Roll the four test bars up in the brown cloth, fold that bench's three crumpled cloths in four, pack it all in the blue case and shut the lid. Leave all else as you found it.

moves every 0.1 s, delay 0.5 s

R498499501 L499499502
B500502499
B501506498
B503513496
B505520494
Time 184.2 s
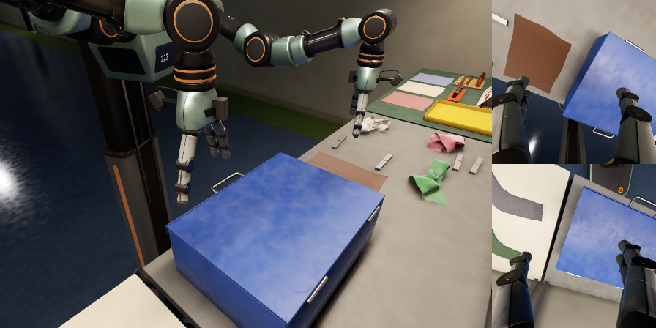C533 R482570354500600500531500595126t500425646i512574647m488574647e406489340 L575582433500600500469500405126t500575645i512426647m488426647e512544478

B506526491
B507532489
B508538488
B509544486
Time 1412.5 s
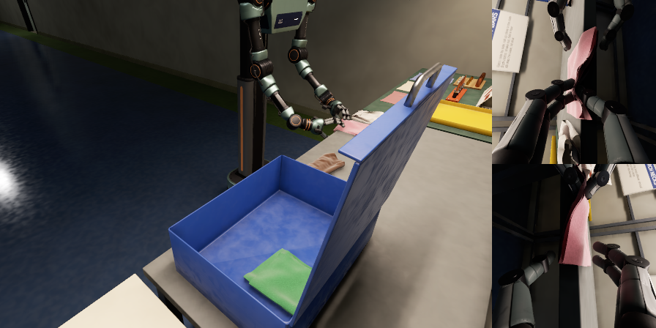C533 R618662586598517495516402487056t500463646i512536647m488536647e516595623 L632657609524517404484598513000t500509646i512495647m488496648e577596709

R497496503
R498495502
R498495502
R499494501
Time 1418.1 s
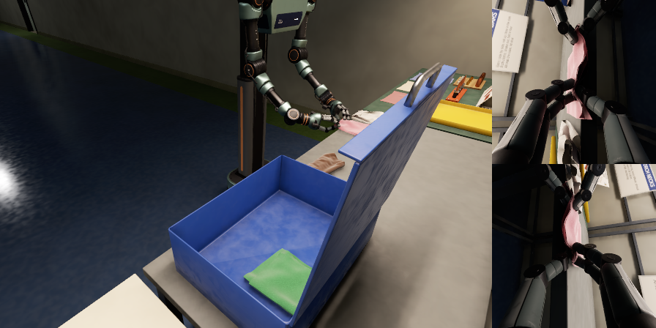C533 R615655589598519496518403485000t500493646i512505648m488506647e508596632 L632655609522519404482597515000t500509646i512495647m488496648e576596711

R509476492507499506500 L510476493506502507500
R509476492507499506500 L511476492506502508500
R510476492507499507500 L511476492506502508500
R511476492507499507500 L511476492506501508500m500526484
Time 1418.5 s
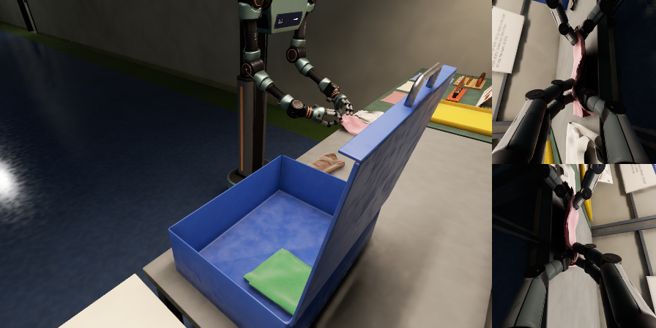C533 R617647587596527497525406478000t500493646i512505648m488506647e507596634 L635648607516526405475594522000t500509646i512495647m488496648e575596712

R512474491507499507500 L512474491506500507500
R513473489507500507500 L513473490506500507500
R514473488506500507500 L513473489506500507500
R514472488506500507500 L514472488506500507500
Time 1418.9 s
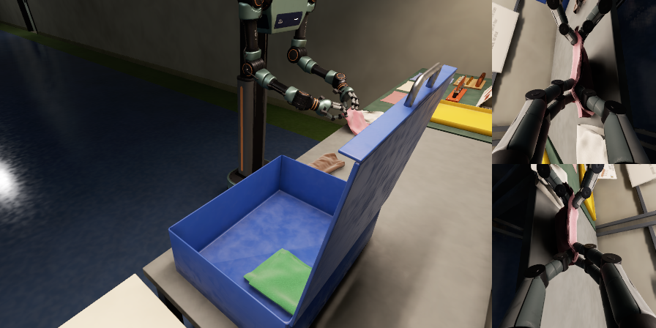C533 R621638584594535502534411470000t500493646i512505648m488505647e509596633 L639638604510535407466589530000t500509646i512495647m488496648e578596710

R514471489506501507500 L514472488506499507500
R514470489505501507500 L514469488506499506500
R514467489505501507500 L514467489507499505500
R512465489504501507500 L513465490506500505500
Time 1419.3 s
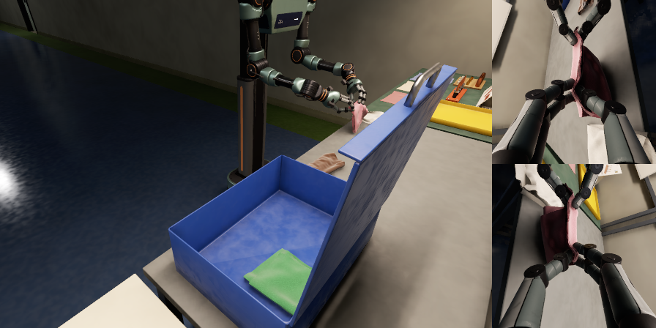C533 R627628580589544506543418462000t500493646i512505648m488505647e516595628 L644628600505544410457582538000t500509646i512495647m488496648e584595705

R512461490503501506500 L512461490506499504500
R512459491503502506500 L511459490506499504500
R511459491503502506500 L510459490505499504500
R511458490503502506500 L511458490505499503500
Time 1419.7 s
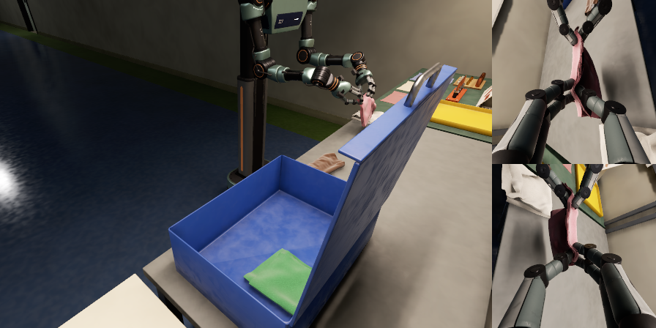C533 R633616575584553509551426455000t500494646i512505648m488505647e525593621 L650616595502552415449574544000t500509646i512495647m488496648e592593697

R511458490503501505500t500532478 L511458490505499503500
R511458490503501505500 L511458489506499503500
R510461491502502506500 L510461490505499504500
R506475495 L506474494503499502500
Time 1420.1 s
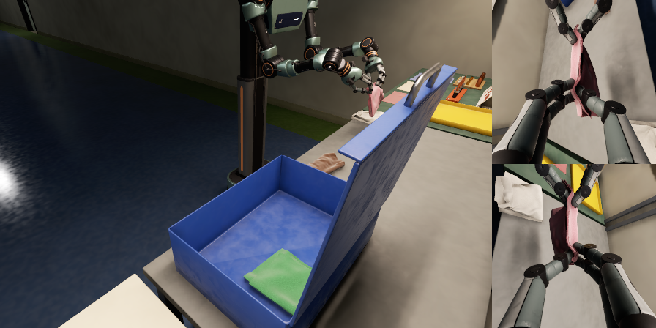C533 R638601570579560510556434450000t500494646i512505648m488505647e536588614 L656601590499560420444566550000t500509646i512495647m488496647e601589687

hold
R499498502
hold
L499499501
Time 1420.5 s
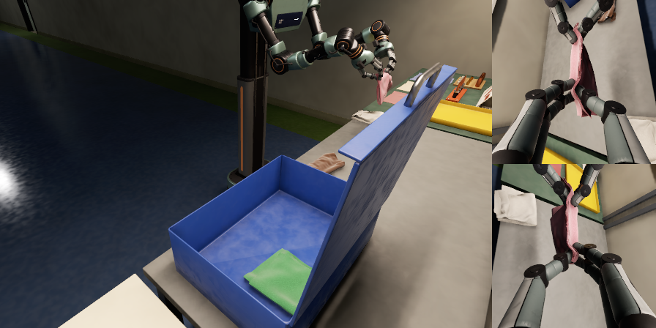C533 R643584566575566511560441447000t500494646i512505648m488505647e547580606 L661584586498566425440559554000t500509646i512495646m488496647e611580677

hold
R499500500 L500500500
R499500500 L500500500
hold
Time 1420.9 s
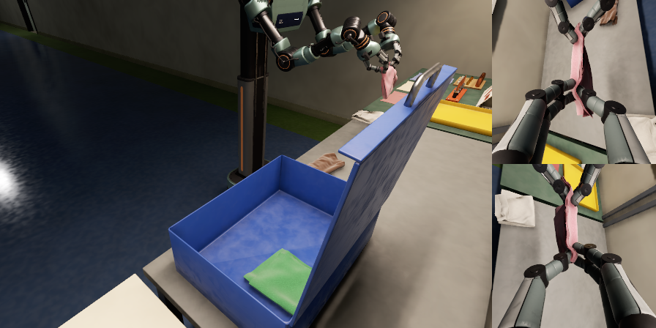C533 R644580565573567511561442446000t500494646i512505648m488505647e549578605 L662580585497567426439558554000t500509646i512495646m488496647e612579675

hold
R499499501
hold
hold
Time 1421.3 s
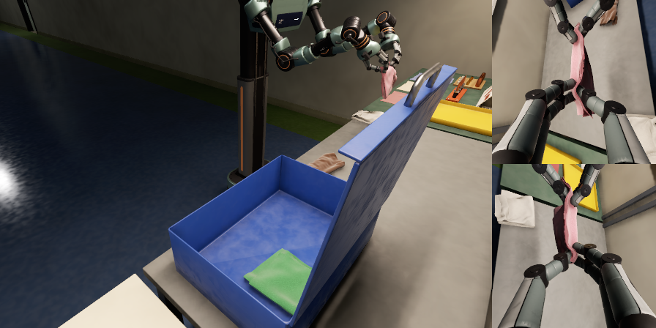C533 R644580565573567511561442446000t500494646i512505648m488505647e548578605 L662580585497567426439558554000t500509646i512495646m488496647e612579676

hold
hold
hold
hold
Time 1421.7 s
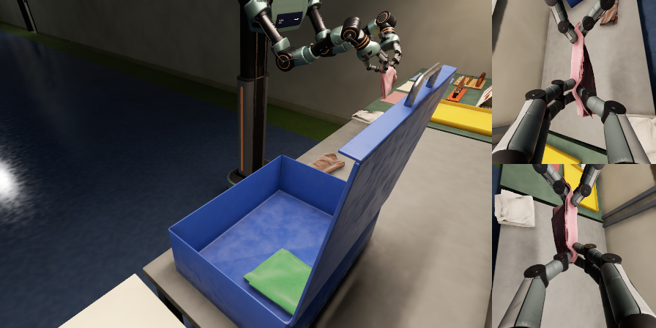C533 R644580565573567511561442446000t500494646i512505648m488505647e548578605 L662580584497567426439558554000t500509646i512495646m488496647e612579676

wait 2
R499499501501500500500
hold
R499499500500500500500
hold
R499499501
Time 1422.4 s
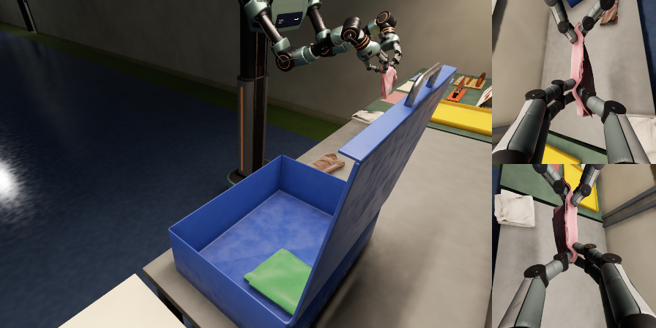C533 R644580565573567511561442446000t500494646i512505648m488505647e548578605 L662580584497567426439558554000t500509646i512495646m488496647e612579676

B500497500
B501492500
B502486500
B503480500
B504474500
B505469501
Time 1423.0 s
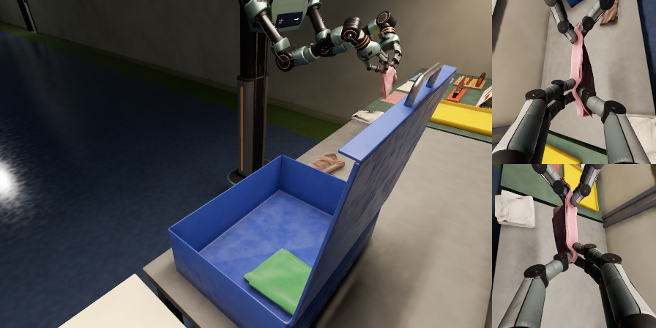C533 R644580565573567511561443445000t500494646i512505648m488505647e548578604 L662580584497567426439558554000t500509646i512495646m488496647e612579675

B506464501
B506459500
B507455500
B508450501
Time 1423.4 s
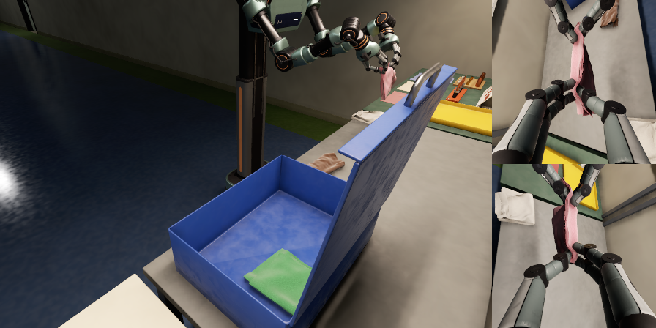C533 R641580560573567511561443446000t500494646i512505648m488505647e544578598 L659580580497567426439558554000t500509646i512495646m488496647e607579669

B508446501
B508443500
B509440500
B510435501
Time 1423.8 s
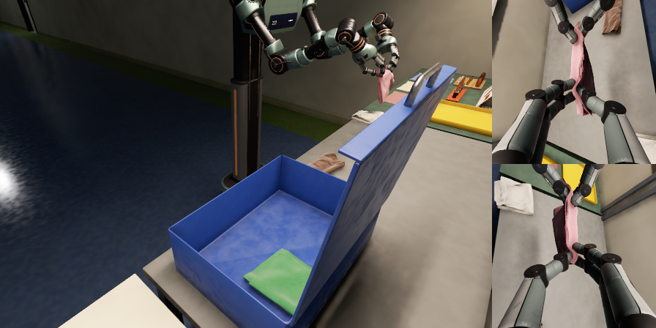C533 R633580547573567511561443446000t500494646i512505648m488505647e535578584 L650580566497567426439558554000t500509646i512495646m488496647e598579655

B511432501
B511431501
B511429500
B511428501
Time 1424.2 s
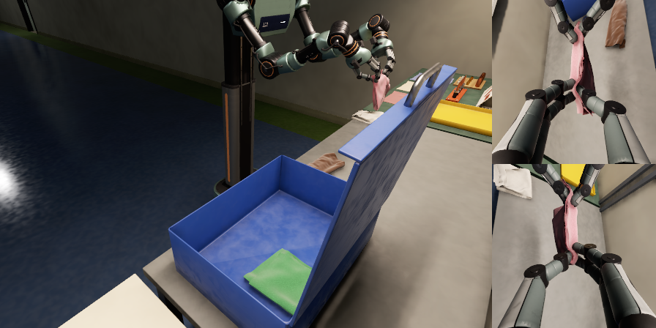C533 R620580527573567511561443446000t500494646i512505648m488505647e522578564 L637580547497567426439558554000t500509646i512495646m488496647e585579635

B511424501
B511424501
B511424500
B512424501
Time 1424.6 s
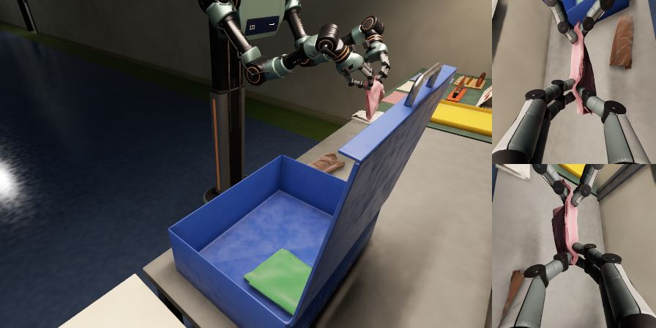C533 R604580503573567512561443446000t500494646i512505648m488505647e506578539 L622580523498567426439558554000t500509646i512495646m488496647e569579611

B512423501
B512424501
B511426500
B511428501
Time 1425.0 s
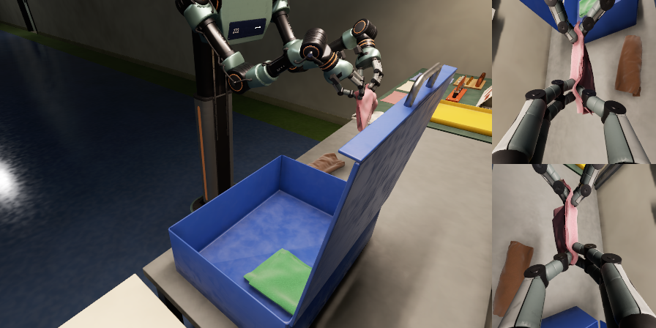C533 R587580477573567512561443446000t500494646i512505648m488505647e489578513 L605580497498567426439558554000t500509646i512495646m488496647e552579584

B510431501
B510432501
B510435500
B510437501
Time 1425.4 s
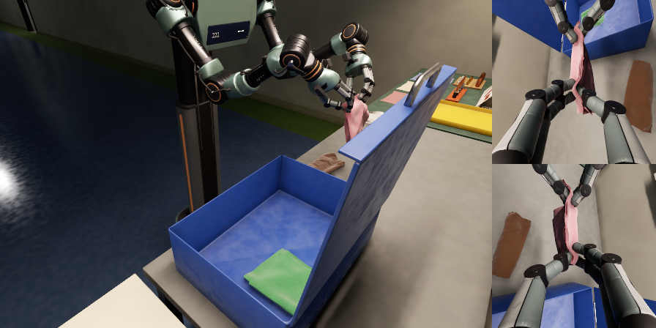C533 R570580450573567512562443446000t500494646i512505648m488505647e471578485 L587580470498567426438558554000t500509646i512495646m488496647e534579557

B509442501
B508445501
B508450500
B507455500
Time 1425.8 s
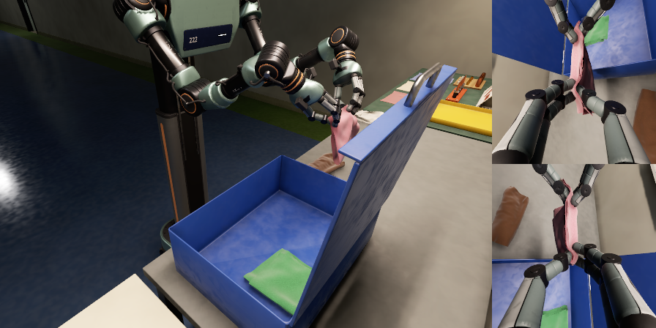C533 R554580425573567512562443446000t500494646i512505648m488505647e456578461 L572580445498567426438558554000t500509646i512495646m488496647e518579533

B506460500
B505464500
B505469500
B504475501
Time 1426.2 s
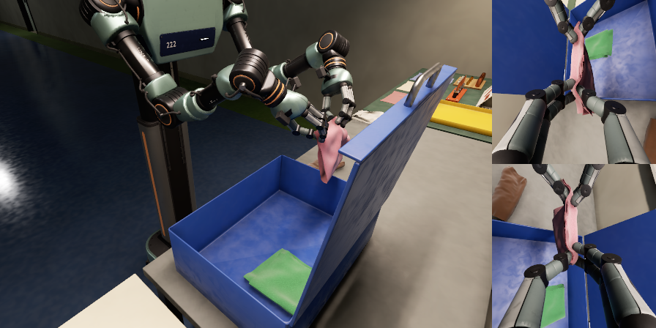C533 R541580404573567512562443446000t500494646i512505648m488505647e443578441 L558580425498567426438558554000t500509646i512495646m488496647e506579513

B503480501
B502485500
B501492500
hold
